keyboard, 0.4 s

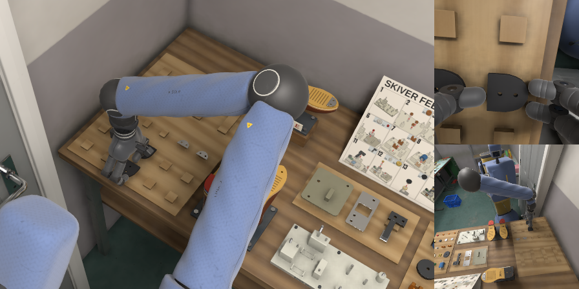R -152 1363 892, 0 100 0, -53 0 -85, 49, tips 0 -36 159, 15 35 160, -15 35 160. Base. Camera 1384, 6 81 59, 100 -8 0

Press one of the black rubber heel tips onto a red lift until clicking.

> x23 thumb 0 9 0 index 0 -8 0 middle 0 -7 0
